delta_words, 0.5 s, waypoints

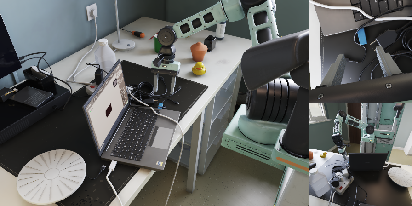R 37 655 973, -7 97 -24, -97 0 25, 59. Camera 735, 0 60 80, 100 1 0

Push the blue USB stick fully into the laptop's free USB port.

R right 45 up 68 away 30 tipaway 0 open 11
